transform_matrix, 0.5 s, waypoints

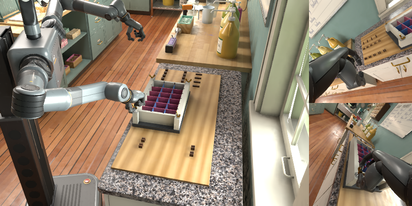R 473 -179 105, 13 16 -98, 64 74 21, 2, tips 17 32 107, 25 55 109, 6 45 64, -14 42 56. L 522 363 217, 0 0 -100, -100 10 0, 9, tips 17 -29 108, 25 -64 109, 6 -44 75, -13 -40 67. Base. Camera 405 -1301 874, 11 83 -55, 99 -13 0
right matrix: -0.760 0.637 0.128 0.473 0.650 0.743 0.161 -0.179 0.007 0.206 -0.979 0.105; gripper: 0.002; thumb: 0.017 0.032 0.107; index: 0.025 0.055 0.109; middle: 0.006 0.045 0.064; ring: -0.014 0.042 0.056
left matrix: -0.099 -0.995 -0.004 0.522 -0.995 0.099 0.002 0.363 -0.002 0.004 -1.000 0.217; gripper: 0.009; thumb: 0.017 -0.029 0.108; index: 0.025 -0.064 0.109; middle: 0.006 -0.044 0.075; ring: -0.013 -0.040 0.067
base: 0.000 0.000 0.000

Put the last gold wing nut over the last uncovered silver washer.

right matrix: -0.758 0.642 0.116 0.475 0.653 0.744 0.141 -0.177 0.004 0.183 -0.983 0.102; gripper: 0.000; thumb: 0.018 0.036 0.106; index: 0.025 0.051 0.106; ring: -0.013 0.042 0.056
